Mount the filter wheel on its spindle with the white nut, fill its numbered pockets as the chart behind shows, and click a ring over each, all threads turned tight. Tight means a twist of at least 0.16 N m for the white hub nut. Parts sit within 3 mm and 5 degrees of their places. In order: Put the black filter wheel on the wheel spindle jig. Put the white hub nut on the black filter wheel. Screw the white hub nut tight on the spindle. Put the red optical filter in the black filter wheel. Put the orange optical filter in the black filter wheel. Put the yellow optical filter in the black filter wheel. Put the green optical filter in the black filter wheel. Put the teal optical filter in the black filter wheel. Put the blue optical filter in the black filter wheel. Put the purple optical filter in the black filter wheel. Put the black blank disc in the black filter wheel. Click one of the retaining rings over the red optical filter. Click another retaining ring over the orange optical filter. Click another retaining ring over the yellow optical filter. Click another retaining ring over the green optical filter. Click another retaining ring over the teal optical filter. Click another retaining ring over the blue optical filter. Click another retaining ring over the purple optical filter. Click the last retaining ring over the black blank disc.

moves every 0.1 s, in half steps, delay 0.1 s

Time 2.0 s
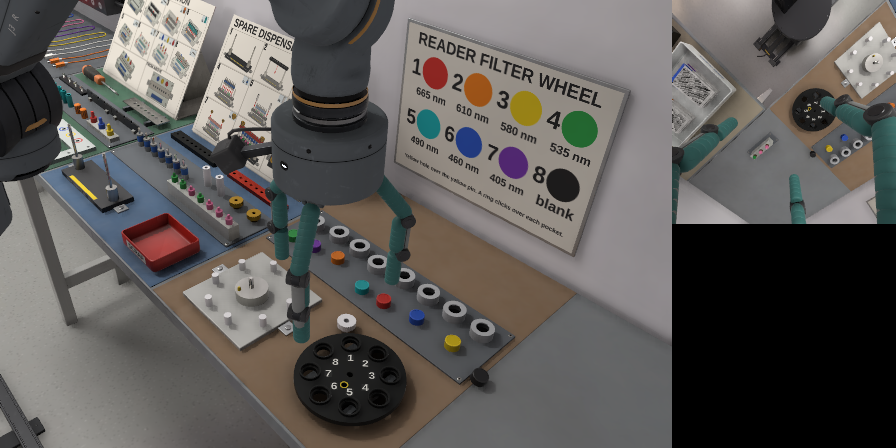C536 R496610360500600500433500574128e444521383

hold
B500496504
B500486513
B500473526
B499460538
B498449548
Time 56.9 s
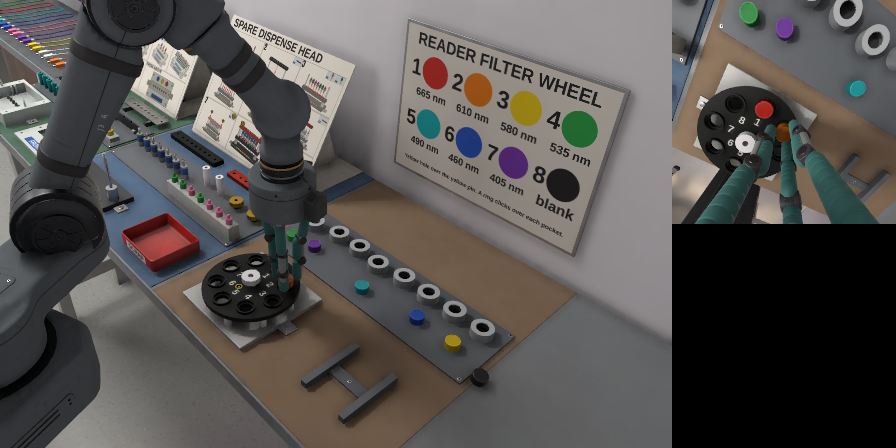C536 R481668431500600501591499542024e441552415

hold
hold
R500502500500500500510
R500500500
R500498500
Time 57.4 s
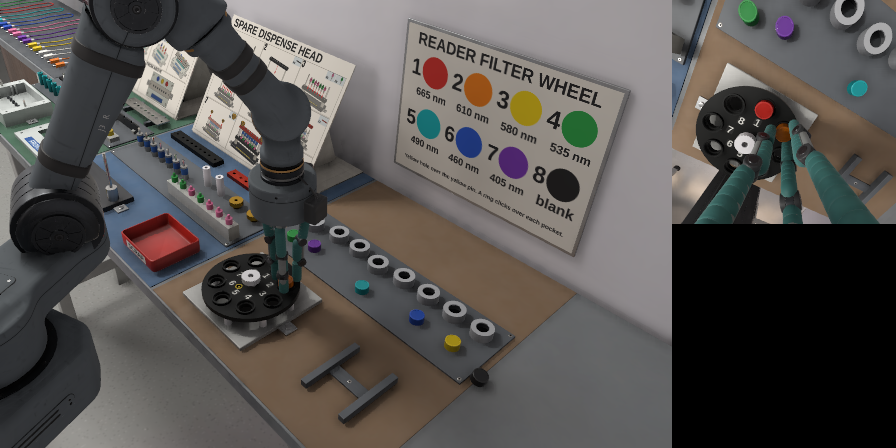C536 R481668431500600501591499542026e441552415

R500494500
R500484500
R504474499500502500504
R528474490500506500500
R555484479500510500500
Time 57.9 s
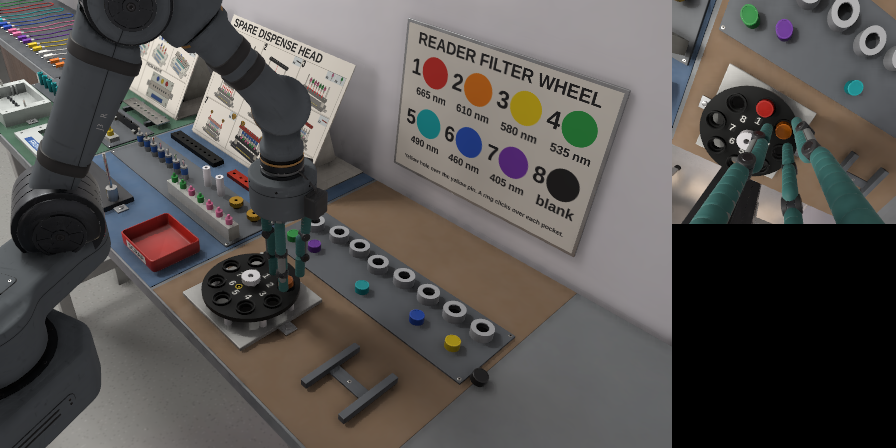C536 R482664431501600501591499541038e440551414

R579494470500512502500
R593502466500514502500
R606508460500514500500
R617512455500514498500
R621514454500514498500
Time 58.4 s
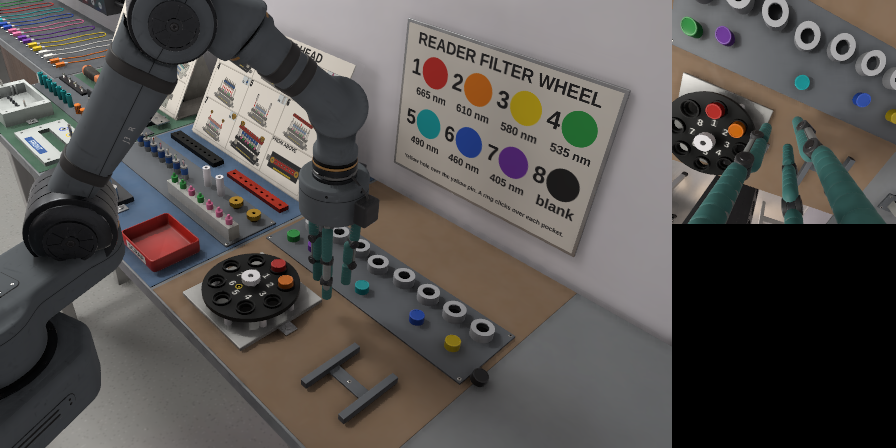C536 R505664422499600500595501530038e460558409

R619518455500514498500
R615520457500514498500
R606520460500514498500
R591518466500514498500
R576516472501514496500
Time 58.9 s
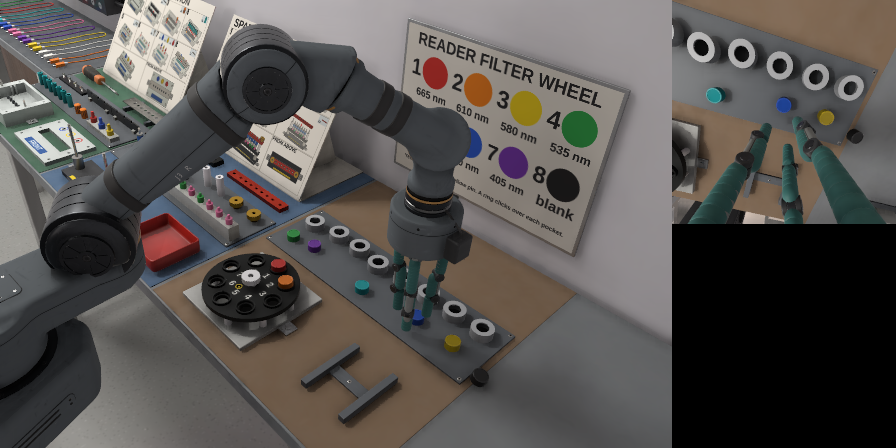C536 R533668411499600500598502518038e480570403

R559512480501512496500
R544508486501510496500
R525504493
R508502497
hold
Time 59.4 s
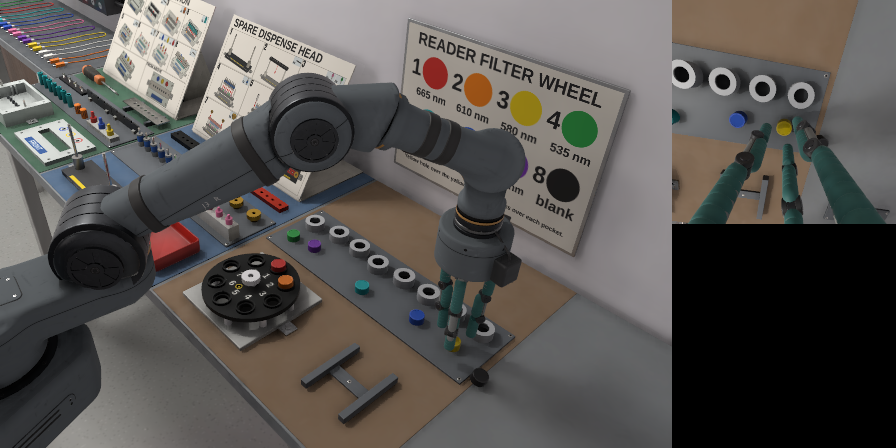C536 R547671405500600500600500508038e491580398

hold
R500510502
R498518502
R498520502
R500514500502498500477
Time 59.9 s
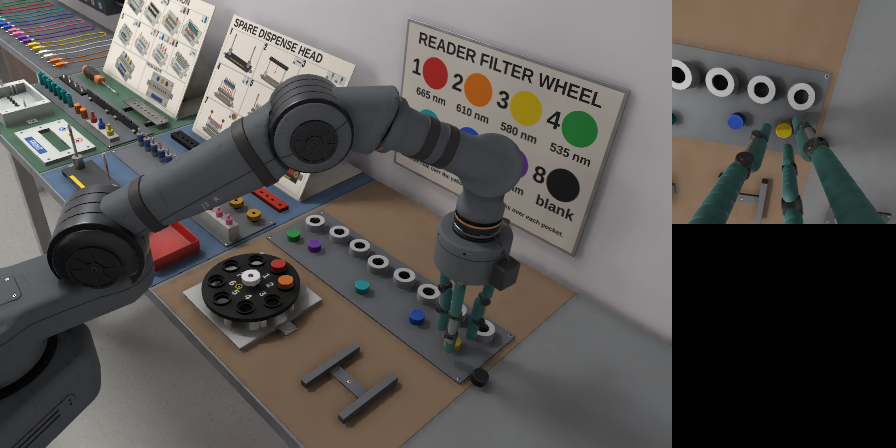C536 R547673406500600500600500508038e491581398

R502510500
R502506498500500500500
hold
hold
hold
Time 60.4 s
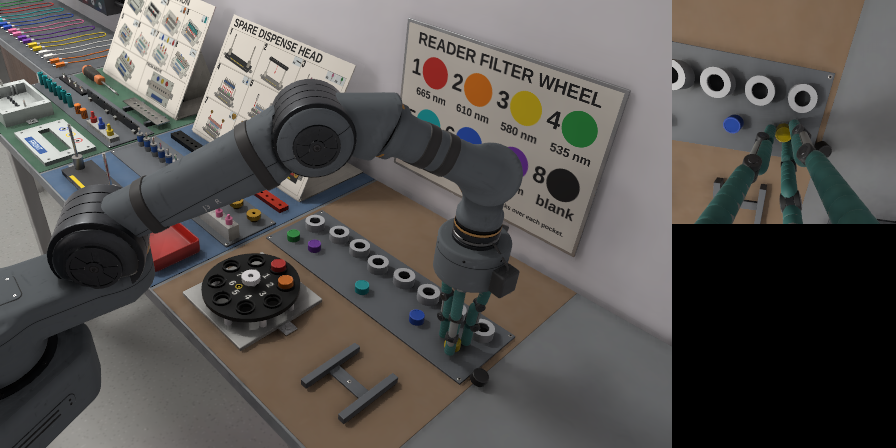C536 R547676406500600500600500509024e492582398

hold
hold
hold
R496486501
R490474503
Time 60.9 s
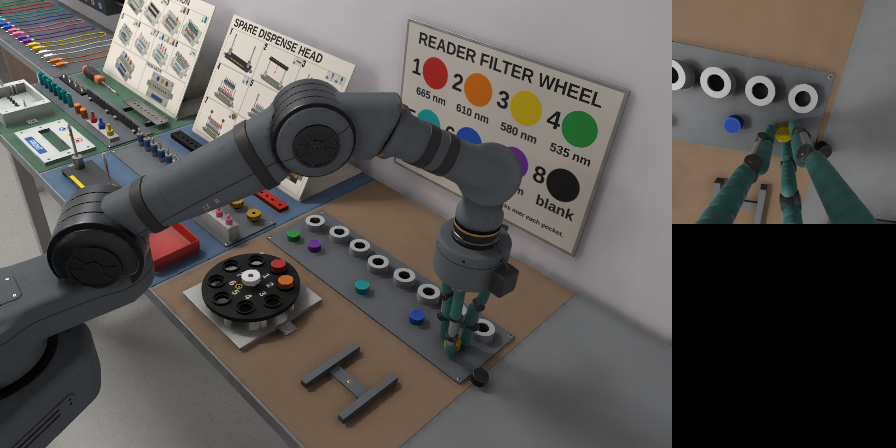C536 R547675406500600500600500509024e492582398

R467470508
R444474511
R421474518
R404472521
R388472523
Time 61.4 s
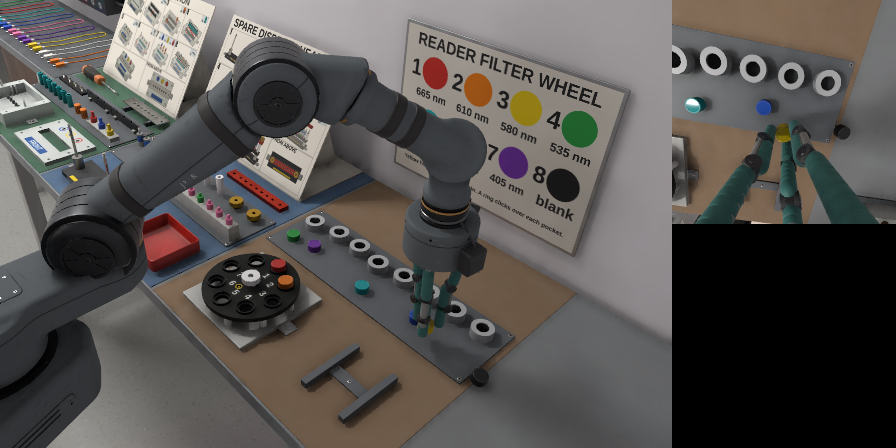C536 R531667410501600501600499509024e477567402

R375474526
R369476527
R369478527
R375484528
R383490527
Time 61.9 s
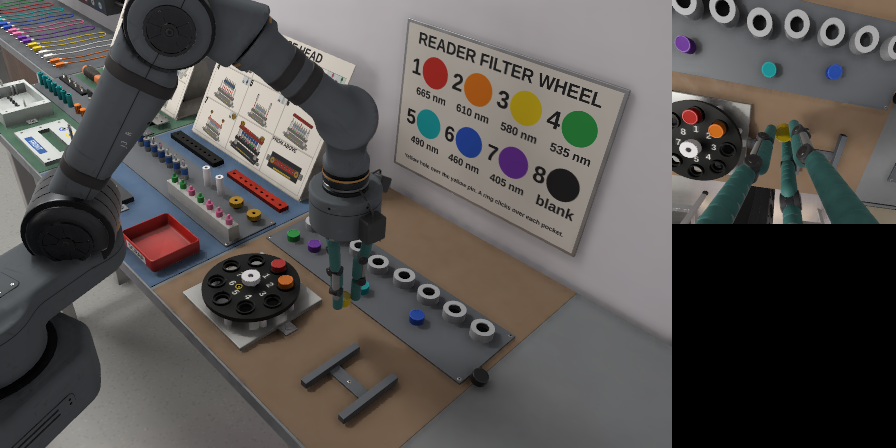C536 R501661416502600501600498509024e454555406

R398498521
R415504517
R438510514
R456512510
R477510505
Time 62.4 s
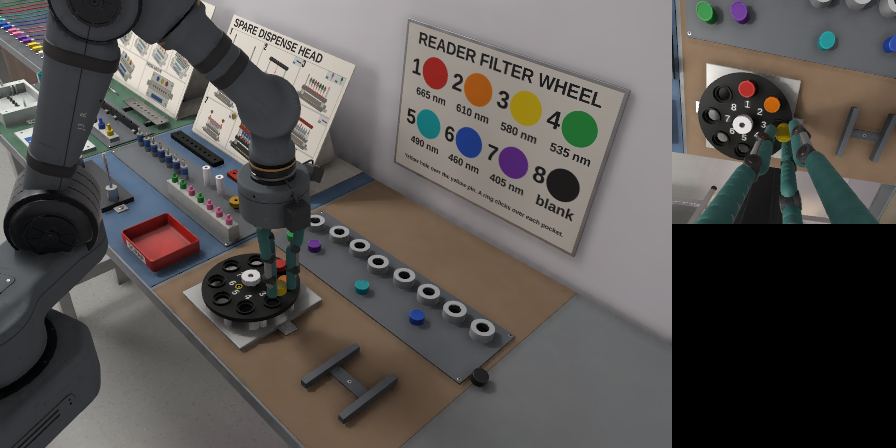C536 R478662421501600500600499509024e435549410

hold
hold
hold
hold
R500510500
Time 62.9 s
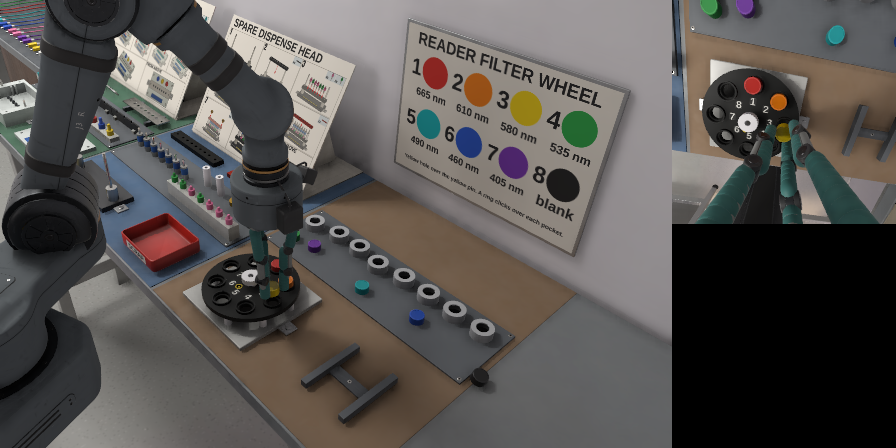C536 R476663422500600500600500509024e433548410

R500520498
R502522498
R502516500
R500512500
R498510500
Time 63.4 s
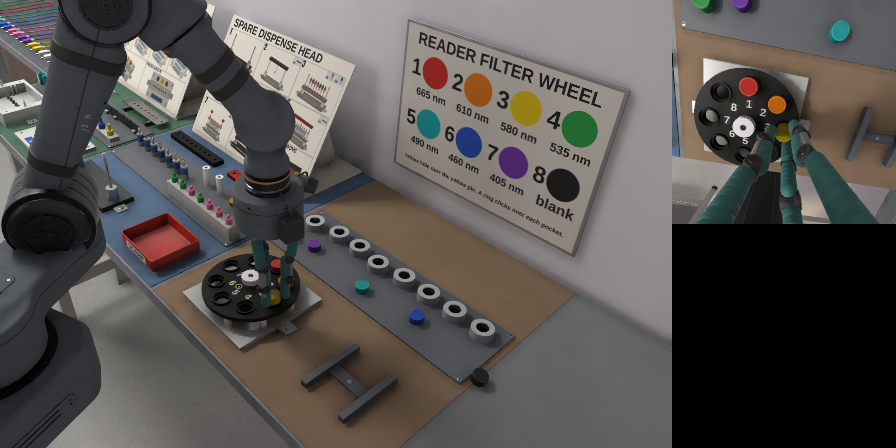C536 R476667422500600500600500509024e437550411

hold
hold
R500500500500500500510
hold
R500498500
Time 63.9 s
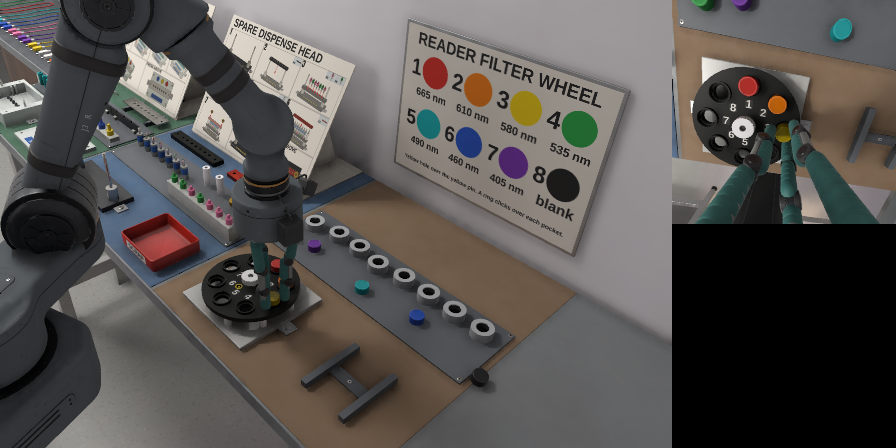C536 R476668422500600500600500509029e437550411

R500494500
R502484500
R501474504500500500504
R502472527500502500500
R505478553498506500500
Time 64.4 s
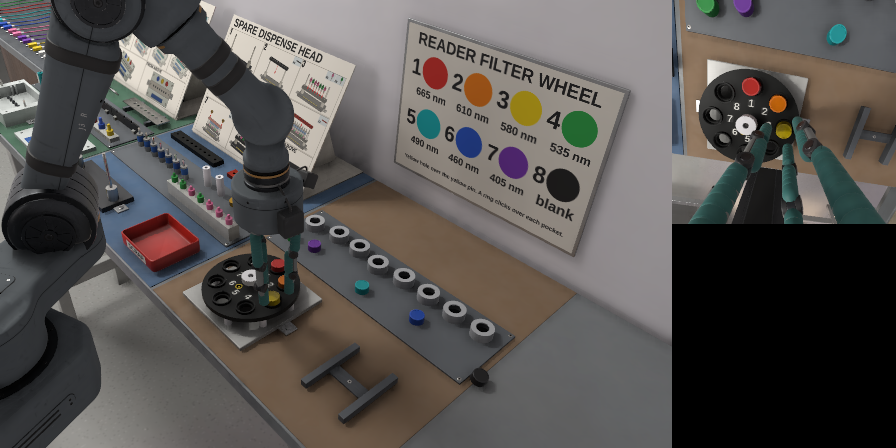C536 R476663424500600501600500508038e434549411

R508486578498506500500
R510494594500506500500
R512502607502506500500
R513508617502508500500
R513516617502508500500
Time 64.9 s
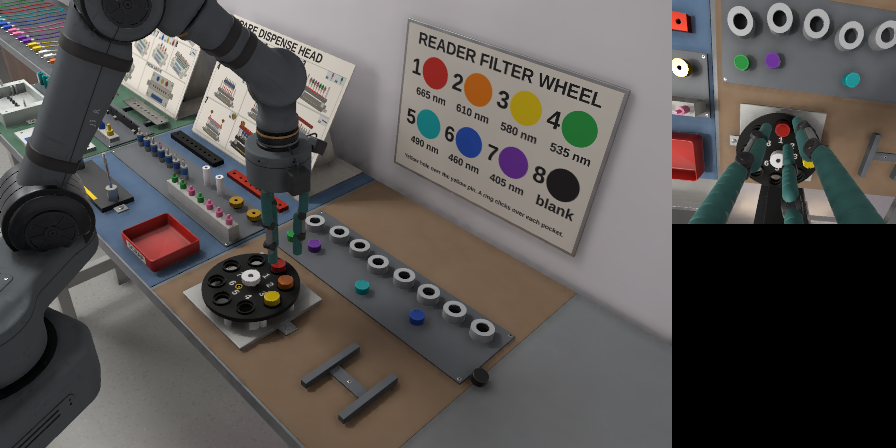C536 R479662449500600499600500502038e438554424

R512522609502506500500
R510528592502506498500
R508532574502506498500
R505532551502506498500
R506528531
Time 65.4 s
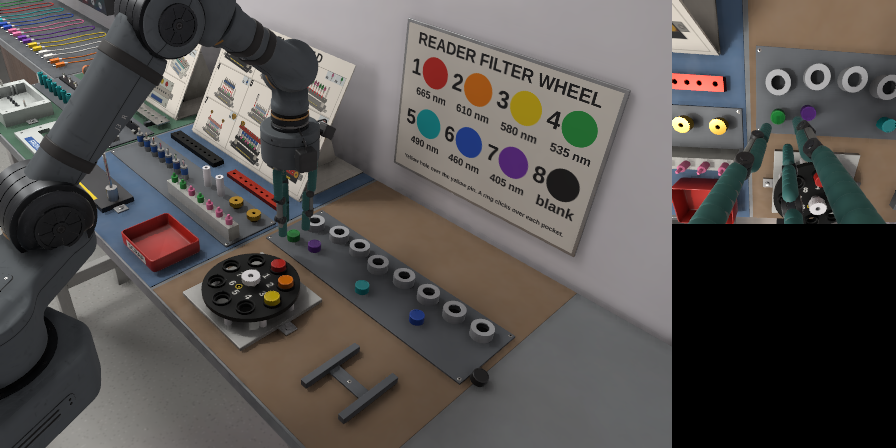C536 R482669472500600498600500496038e443565439

R504516515504502499500
hold
hold
hold
R502510500
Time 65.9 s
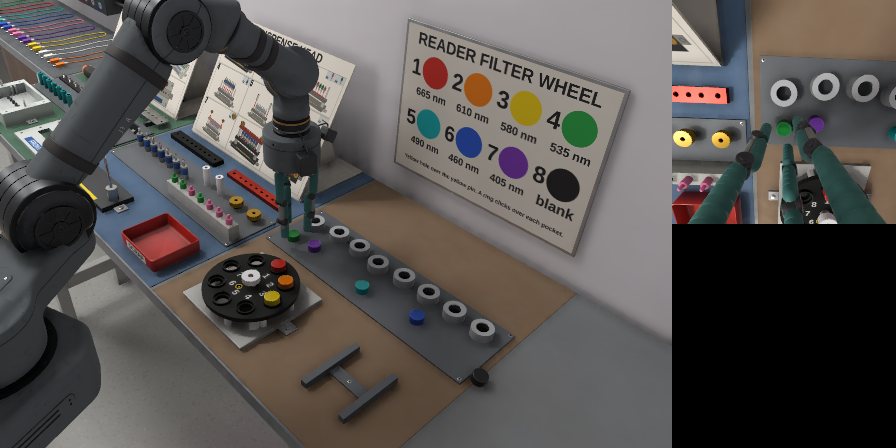C536 R482671474500600500600500495038e444567440

R502518500
R500520500
R500514500500500500477
R500508500
R500504500
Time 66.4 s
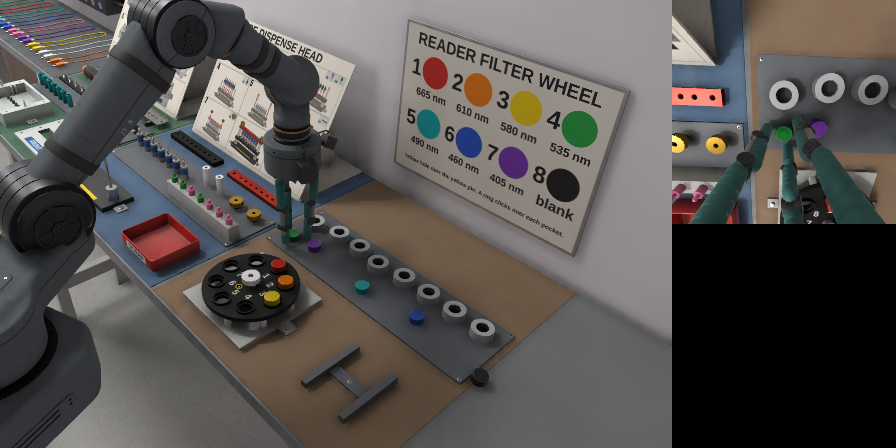C536 R482675474500600500600500495030e445568441

R500502500
hold
hold
R500486498
R499470494
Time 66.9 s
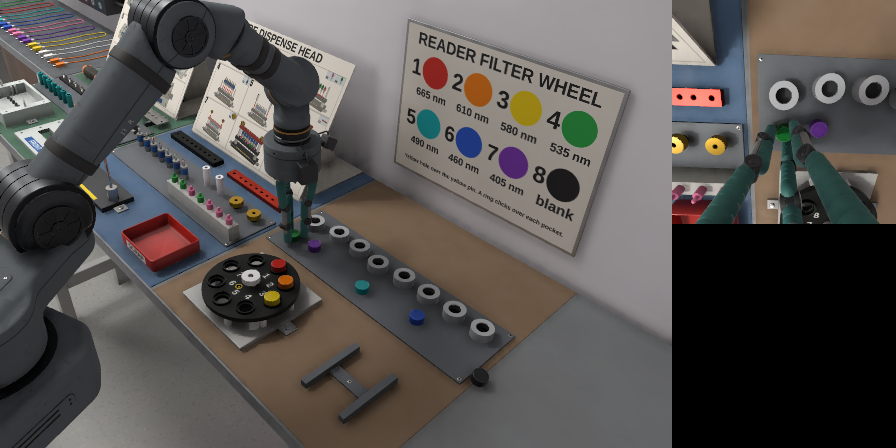C536 R482675474500600500600500495024e445568441

R494460481500502500500
R489458464500504502500
R485456446500506502500
R479456429500506502500
R474460412498506500500
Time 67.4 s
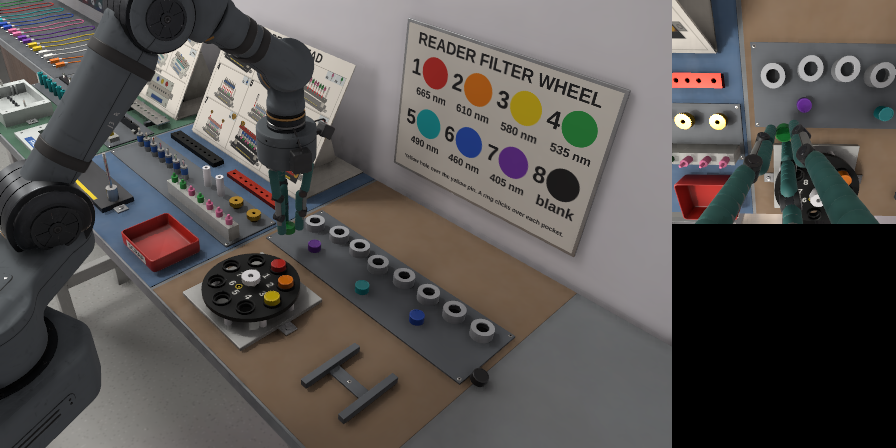C536 R480664465500600501600500491024e440561434

R471468401498506502500
R468476393498506502500
R470484391
R470494393496504501500
R471504401496506501500
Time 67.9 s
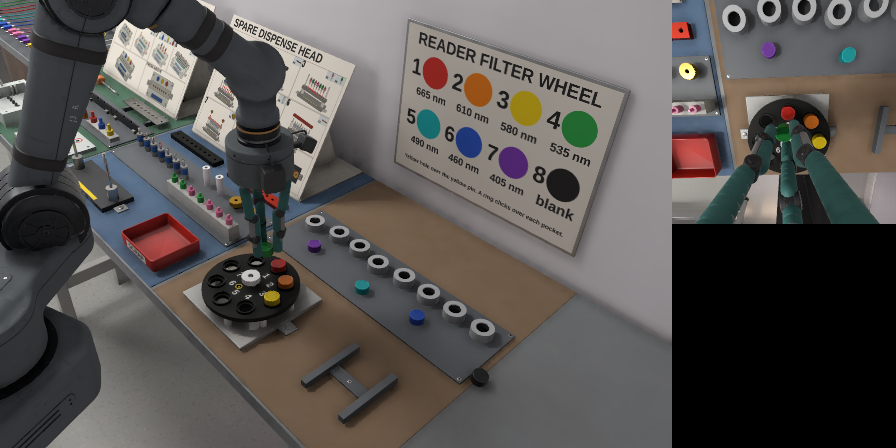C536 R472657437501600502599499487024e428549417

R477514416498506502500
R481520431498506502500
R486524452
R492524469498504502500
R496516485
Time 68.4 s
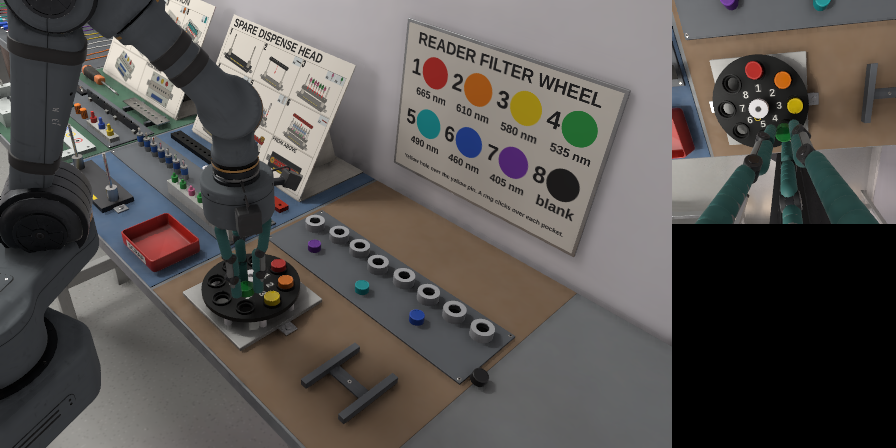C536 R466661419500600501598500482024e424546408

hold
hold
R500498500
R500500500
R500510500
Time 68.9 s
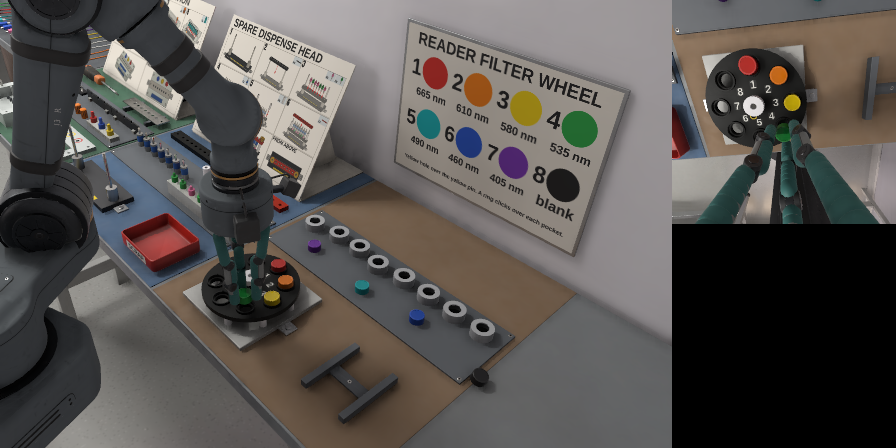C536 R466663418500600500598501481024e425546408

R500518500
R500518500
R500514500
R500512500
R500510500
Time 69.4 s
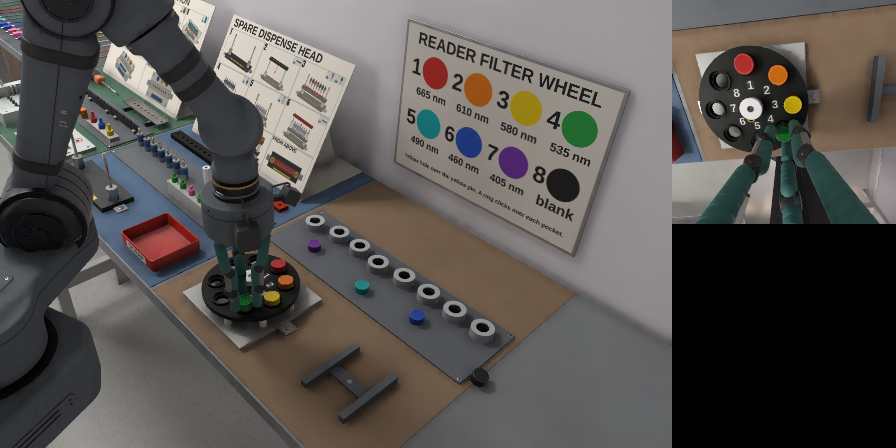C536 R466667418499600500598501481024e428547409

R500506500
R500502500
hold
hold
R500500500500500500510
hold
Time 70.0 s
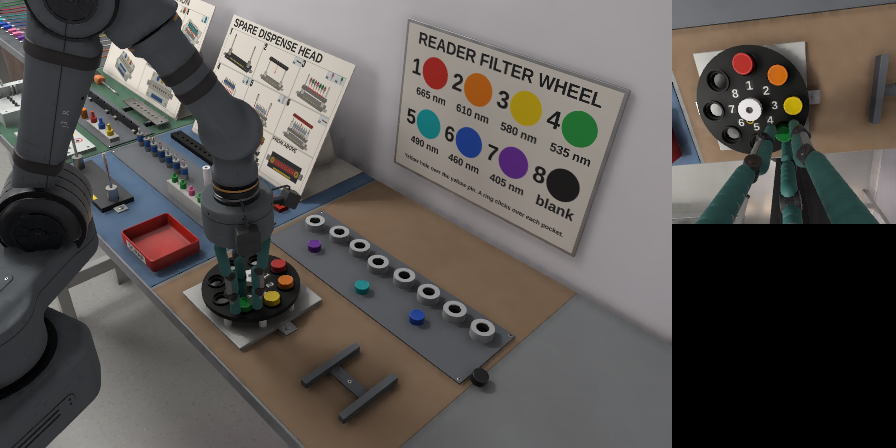C536 R466668418500600500598501481024e429548409

R500498500
R500494500500500500507
R502486502
R508478503
R527478512500498500500
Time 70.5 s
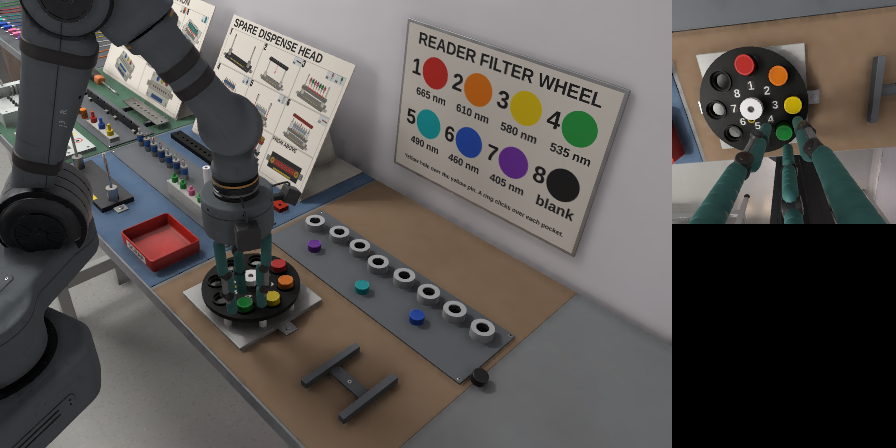C536 R466665418500600500598500481038e427547409

R548482521500494500500
R569488529500492500500
R584492536500494500500
R596498539500494500500
R605504544500494498500
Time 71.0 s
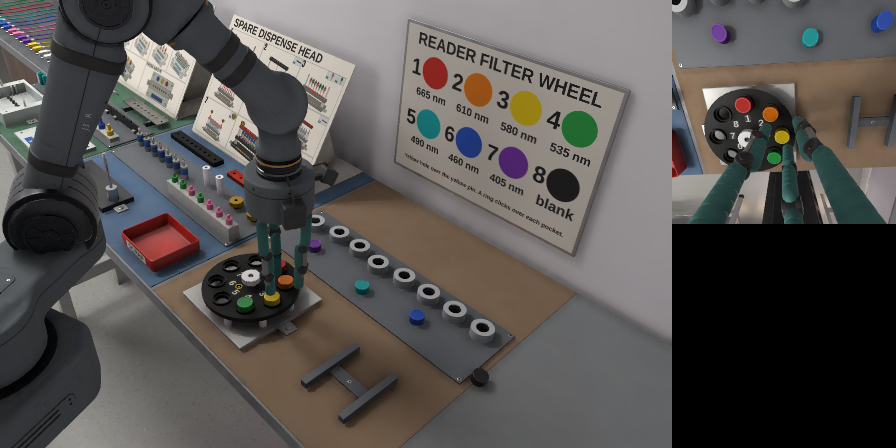C536 R485662426499600499599501487038e441551413

R605512544500492498500
R597520541502492498500
R582526535502494498500
R567530527502494498500
R548530521503494496500
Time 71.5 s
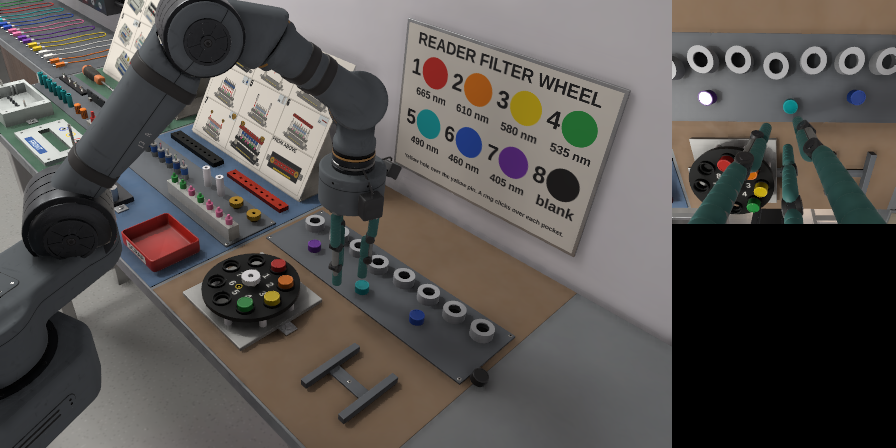C536 R508666435499600499600501492038e459561418

R531528512503496496500
R513516506
hold
R500500500
hold
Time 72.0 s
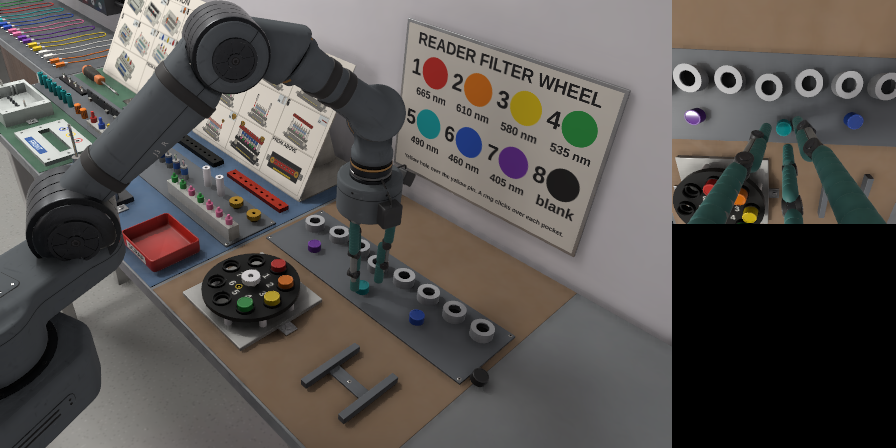C536 R513671437500600500600500495038e466567420

R500502500
R500510500
R500518500
R500520502502498500500
R500514502502498500477
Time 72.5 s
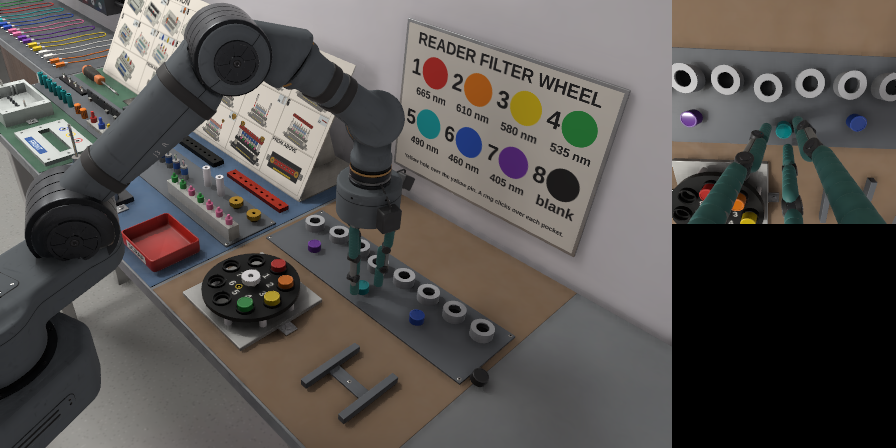C536 R513674437500600500600500495038e466568420

R500508500
R500504498
hold
R500502500
hold
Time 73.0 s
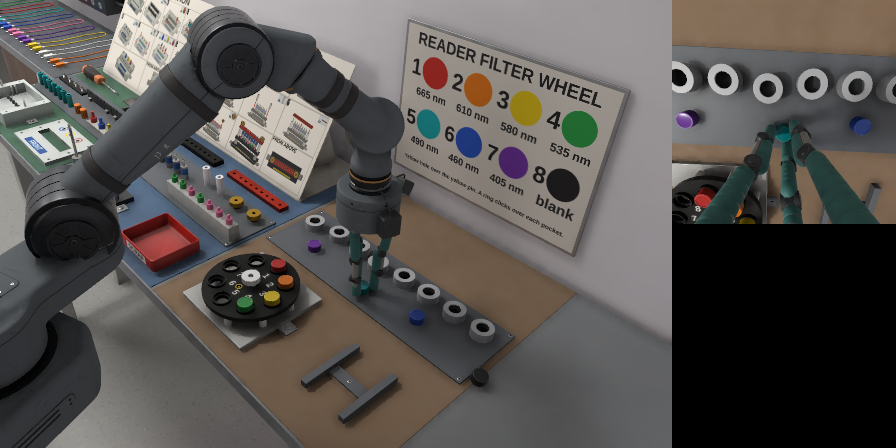C536 R513675437500600501600500496024e467569420

hold
hold
hold
R498486500
R494470499
R480458495498496500500
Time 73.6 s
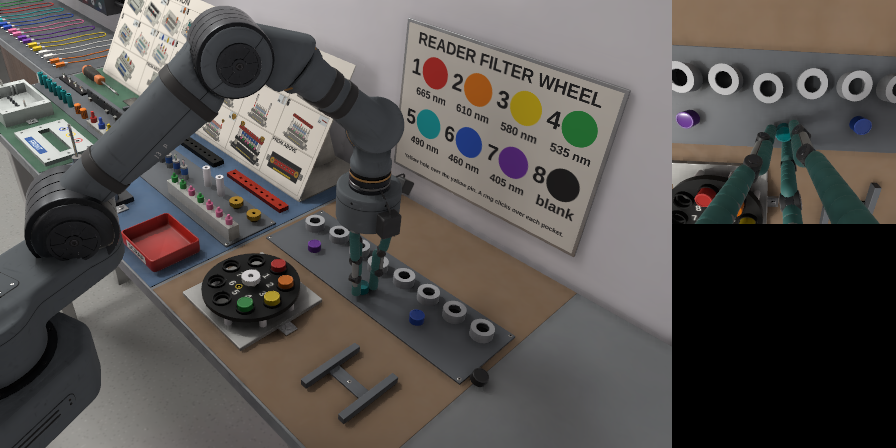C536 R513675437500600501600500496024e466568420

R463458491498492500500
R446458485500492500500
R428458480500492502500
R410460476498492502500
R397466474498492502500
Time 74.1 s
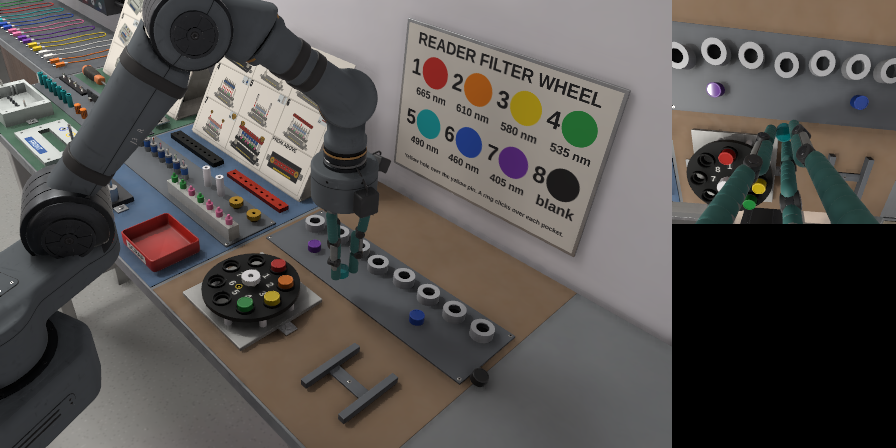C536 R502663435501600501600499502024e453558416

R389476471498492502500
R387484471497492504500
R391494471497492504500
R399504474497492504500
R412514478497492504500
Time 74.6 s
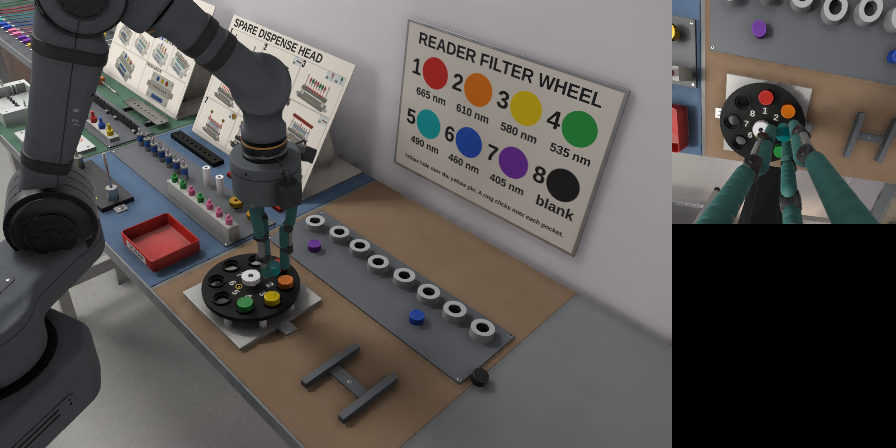C536 R473657427501600501600499509024e428547411

R430520480498492502500
R452524485498492502500
R469522492498494502500e487504508
R484516496
R494506499
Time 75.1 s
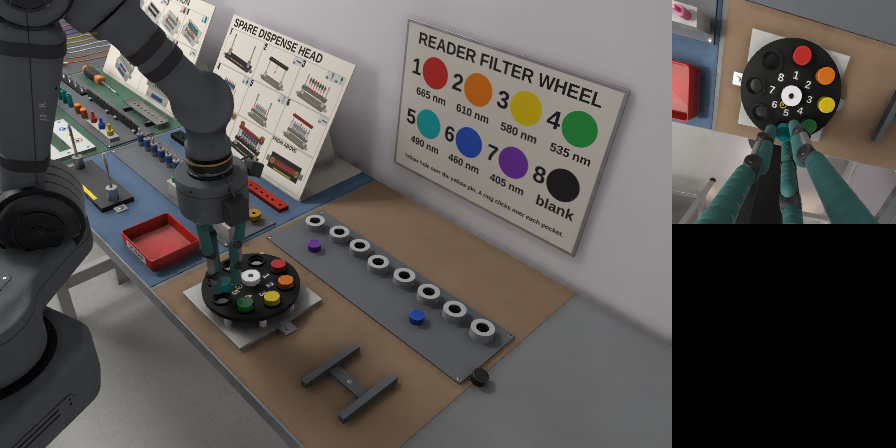C536 R456662423500600500599500516024e417545410

hold
hold
R500508498
R500518498
R500520498
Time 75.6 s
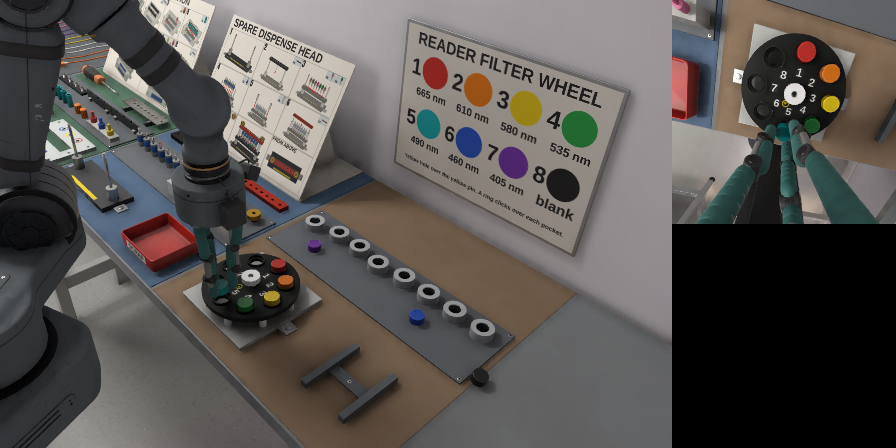C536 R455663423500600499599500516024e417546410

R500514500e505508507
R500512500e501508506
R500510500e501508506
Re502502502
hold
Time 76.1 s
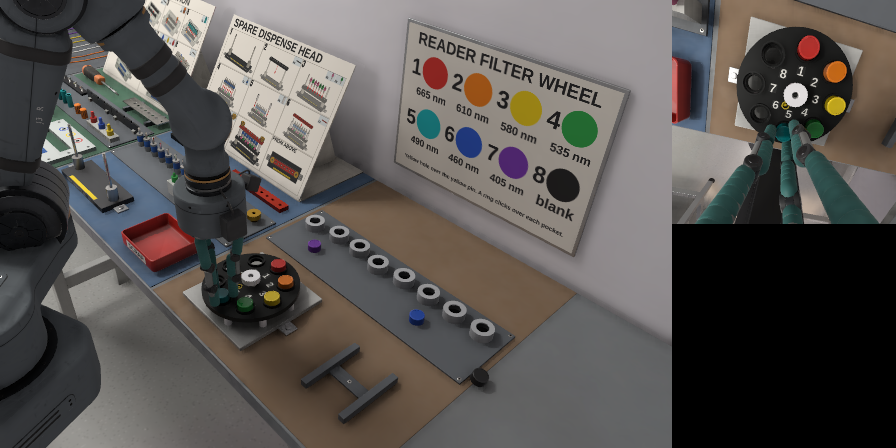C536 R455668423500600500599500516024e419548412

hold
hold
R500502500500500500510
R500500500
R500498500
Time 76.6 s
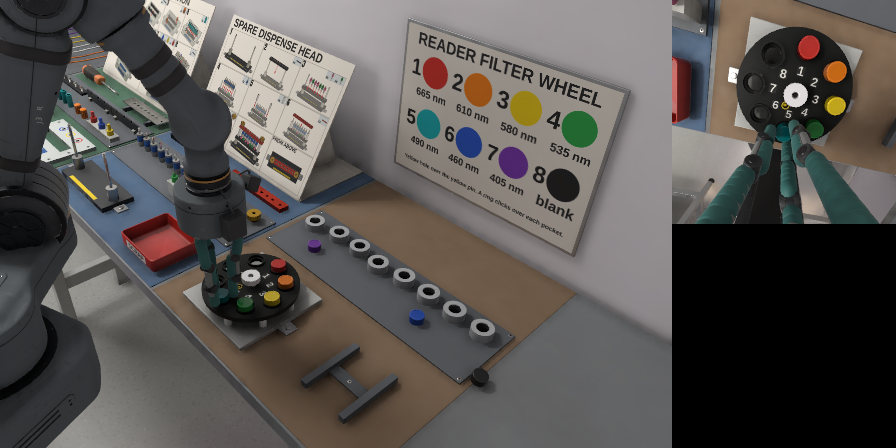C536 R455668423500600500599500516026e420548412

R500494500e490502501
R500484500
R504476501500500500504
R526474500
R553478497
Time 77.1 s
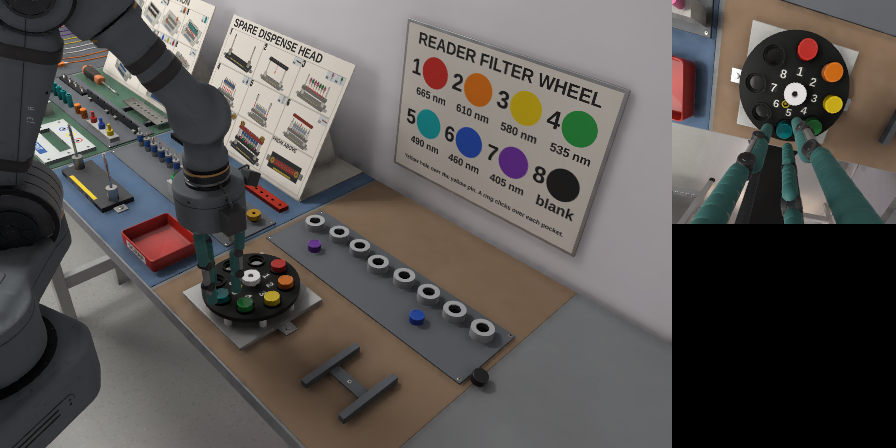C536 R456664423500600500599500516037e417547411

R575486498
R591492498
R605498498
R618502496
R622506496
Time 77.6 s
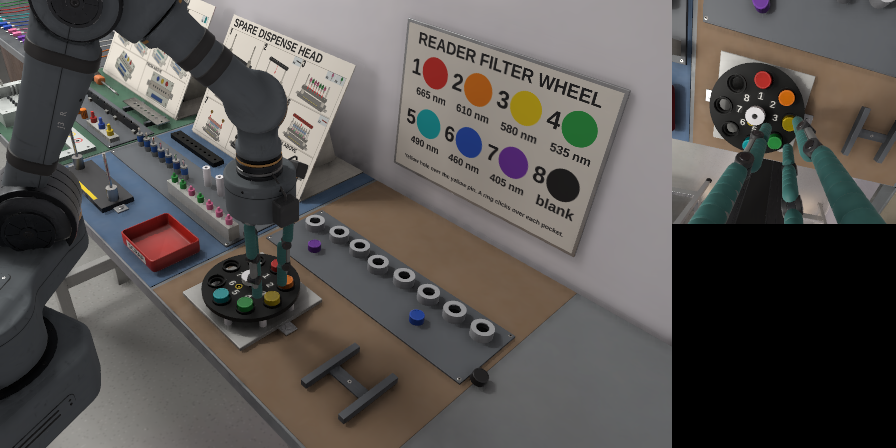C536 R480661422499600499599501516038e437552412

R624510496
R624514496
R624518496
R619520498503500496500
R609522499
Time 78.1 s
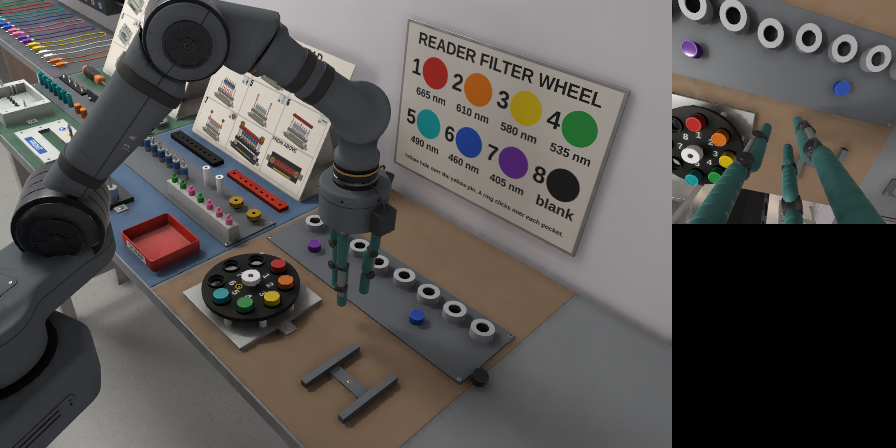C536 R512665420498600499599502516038e464564411

R593522498
R577522498
R557520500
R540518499
R522510501
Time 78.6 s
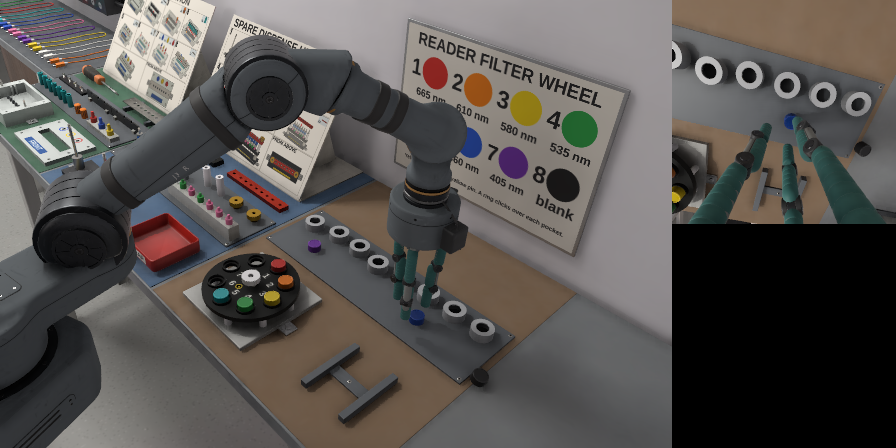C536 R532670420499600499599501516038e479574409

R508504501
R500500500
hold
R500500500
R500510500
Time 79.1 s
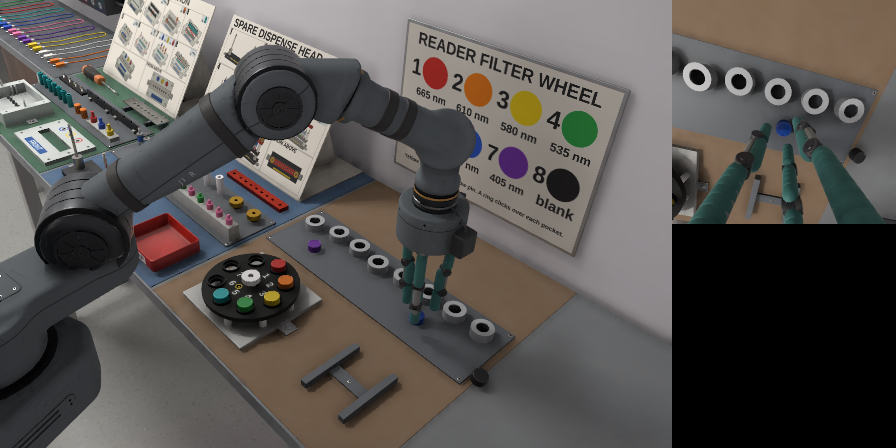C536 R535671420500600500599500516038e481576409

R498518500
R498518500
R500514500502498500477
R500508500
R500506498500500500500
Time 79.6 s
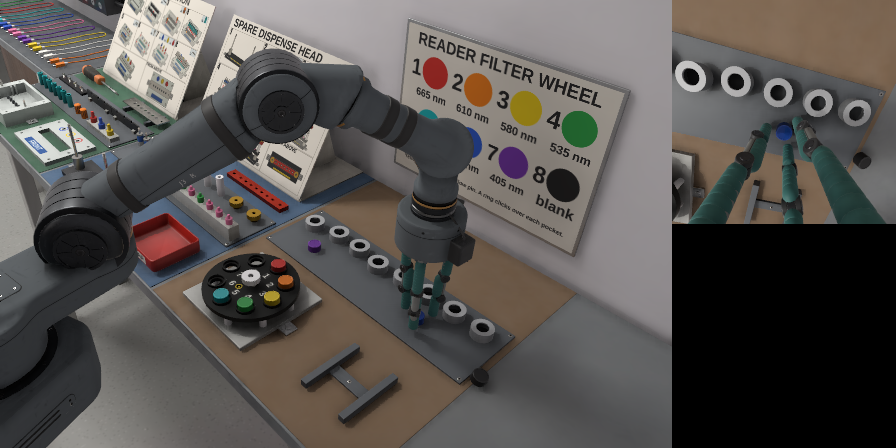C536 R535675420500600500599500517038e481578409

R500502500
hold
hold
hold
hold
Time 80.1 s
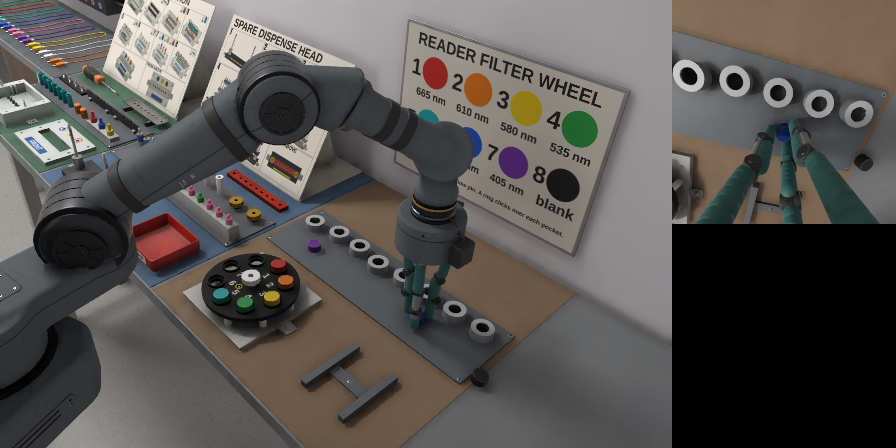C536 R535675420500600500599500517024e481578409

hold
R498486502
R490474501
R469468504
R444470509
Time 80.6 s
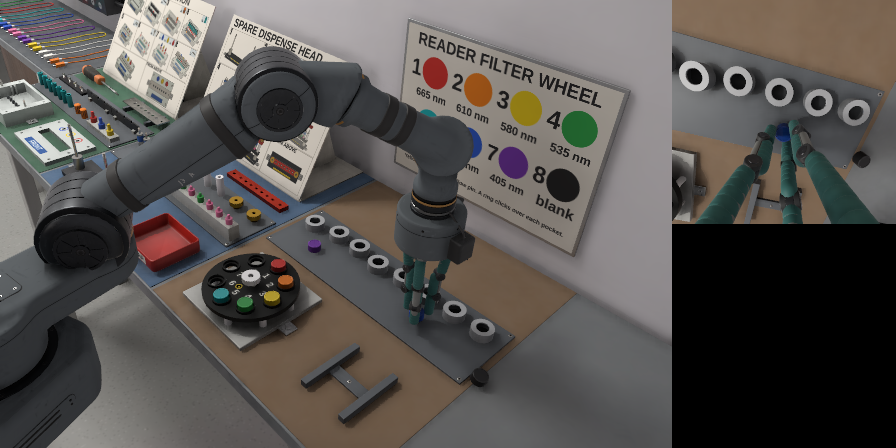C536 R534673420500600501599500517024e480576409

R423470514
R407472516
R391472516
R379472516498500502500
R374474519
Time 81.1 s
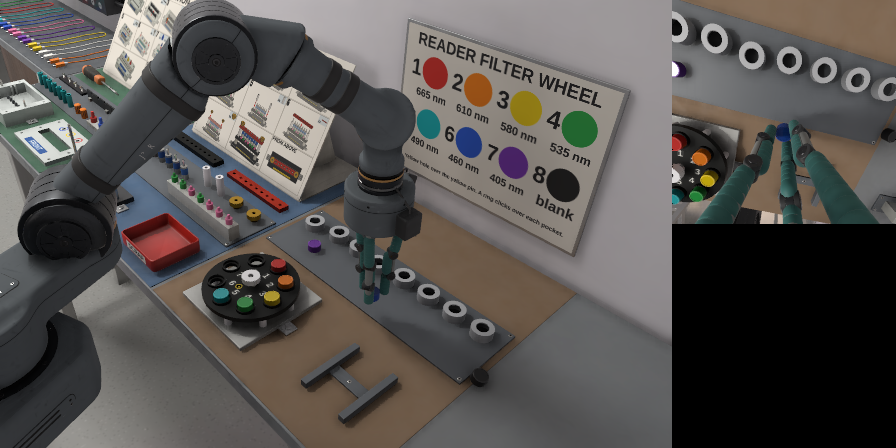C536 R510664424501600501599498517024e455559412

R372478521
R372482519
R374486519
R376494520
R384500519
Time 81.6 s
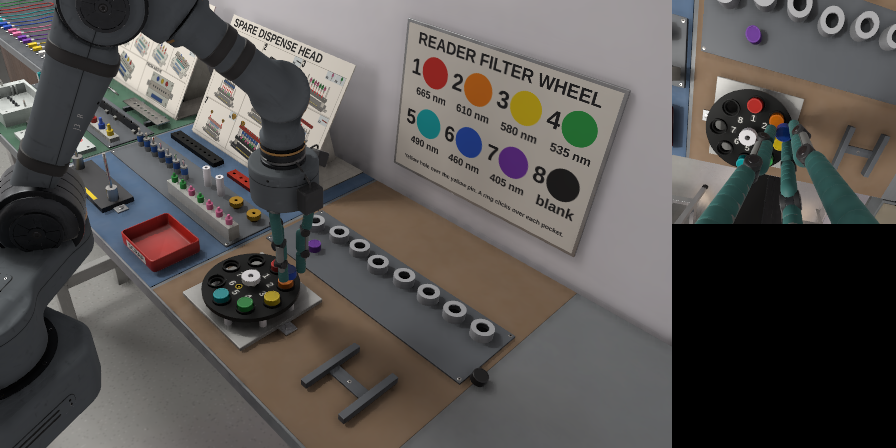C536 R479659429502600501599498517024e431550414

R401508515
R418514511
R440518508
R461518507
R479514503
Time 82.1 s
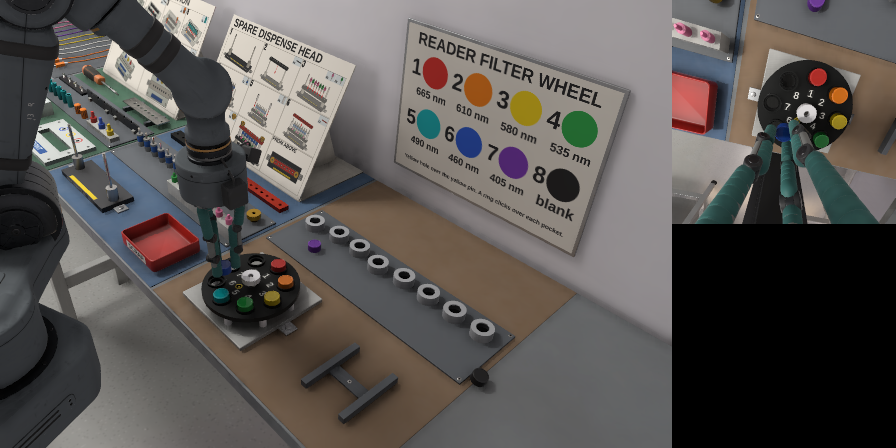C536 R454661433501600500599499517024e414547414

hold
hold
hold
R502508500
R502516500
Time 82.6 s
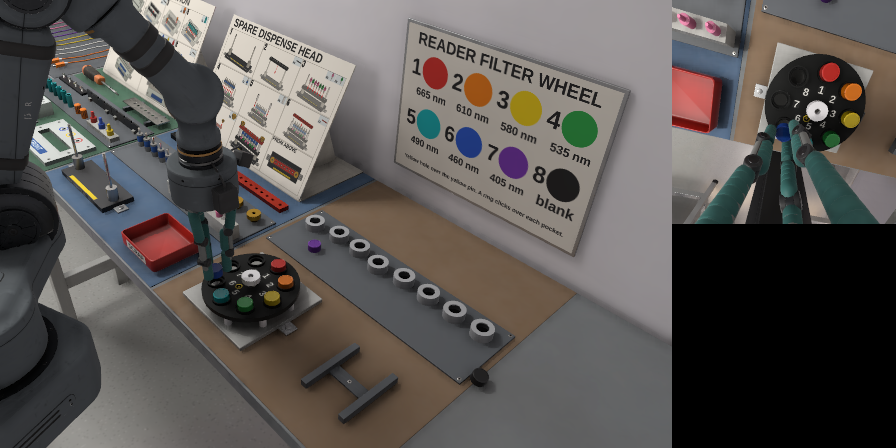C536 R452663433500600500599500517024e414547415

R500518500
R500514500
R500510500
R500510500
hold
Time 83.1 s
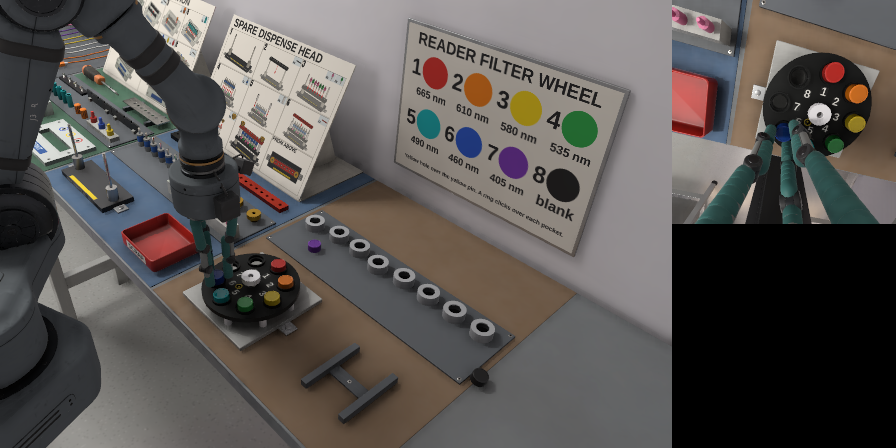C536 R452667433500600500599500517024e417549416

hold
hold
R500500500500500500510
hold
R500498500
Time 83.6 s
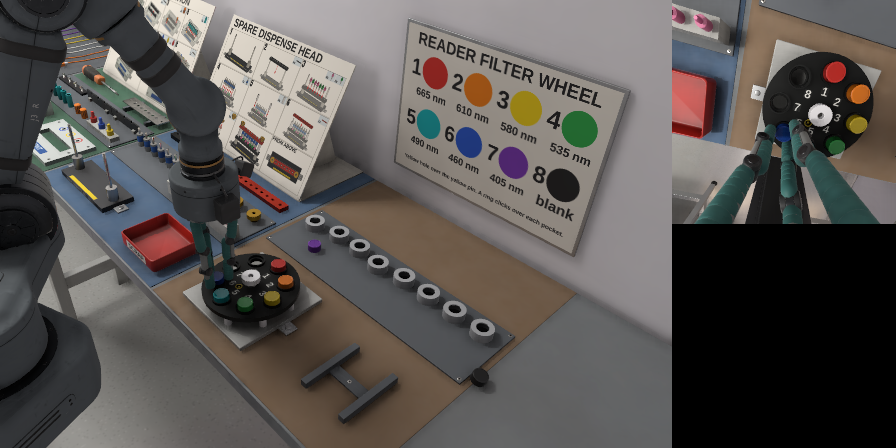C536 R452668433500600500599500517031e417549416

R500494500
R500484500
R504476503500500500504
R520474517500498500500
R540480534500496500500
